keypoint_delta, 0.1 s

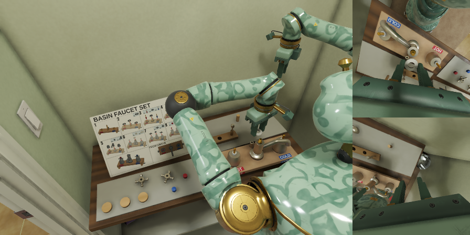R 389 535 771, 1 100 0, 65 -1 76, 32. L 250 639 551, 0 100 0, -86 0 -51, 33. Base. Camera 1675, -7 70 71, 99 10 0

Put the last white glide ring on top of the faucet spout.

R500500500 L501501497505500504495500498 B500500500
